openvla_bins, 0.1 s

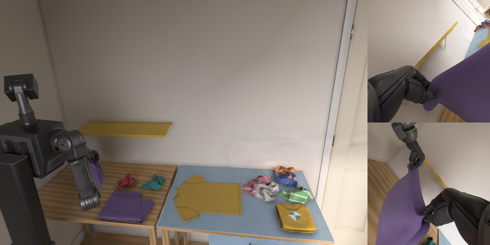R -570 245 1683, 18 73 66, -2 -67 74, 0, tips 8 36 104, 17 44 106, 4 50 105, -10 41 101, -23 40 92. L -696 180 1870, 35 66 67, -63 70 -35, 2, tips 17 -30 106, 16 -47 107, 2 -41 107, -10 -38 102, -24 -40 92. Base. Camera 1906, -5 -93 -36

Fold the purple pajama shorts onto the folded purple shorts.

127 128 129 128 128 128 0 128 128 128 128 128 128 128 128 128 128 128 128 128 128 128 127 128 129 128 128 128 0 128 128 128 128 128 128 128 128 128 128 128 128 128 128 128 127 126 129
